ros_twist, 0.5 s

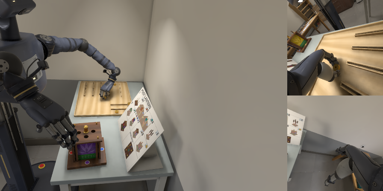R 400 -420 417, 0 0 -100, 97 -26 0, 96, tips 15 -12 123, 21 106 124, 4 106 125, -13 107 122, -28 104 102. L 378 455 24, -1 1 -100, 55 83 0, 18, tips 15 -31 124, 24 -64 125, 6 -63 125, -9 -40 59, -21 -39 53. Base. Camera 614 -836 817, 5 87 -50, 99 1 11

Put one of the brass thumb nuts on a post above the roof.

right_twist: {linear: {x: 0.000, y: 0.000, z: 0.000}, angular: {x: 0.00, y: 0.00, z: 0.00}}
right_gripper: {position: 0.096}
right_thumb: {thumb_x: 0.000, thumb_y: 0.000, thumb_z: 0.000}
right_index: {index_x: 0.000, index_y: 0.000, index_z: 0.000}
right_middle: {middle_x: 0.000, middle_y: 0.000, middle_z: 0.000}
right_ring: {ring_x: 0.000, ring_y: 0.000, ring_z: 0.000}
right_little: {little_x: 0.000, little_y: 0.000, little_z: 0.000}
left_twist: {linear: {x: 0.034, y: -0.114, z: 0.098}, angular: {x: 0.00, y: -0.02, z: 0.33}}
left_gripper: {position: 0.003}
left_thumb: {thumb_x: 0.000, thumb_y: -0.002, thumb_z: 0.000}
left_index: {index_x: 0.000, index_y: 0.000, index_z: 0.000}
left_middle: {middle_x: 0.000, middle_y: 0.000, middle_z: 0.000}
left_ring: {ring_x: -0.001, ring_y: -0.002, ring_z: -0.005}
left_little: {little_x: -0.001, little_y: -0.004, little_z: -0.005}
cmd_vel: {linear: {x: 0.000, y: 0.000}, angular: {z: 0.000}}
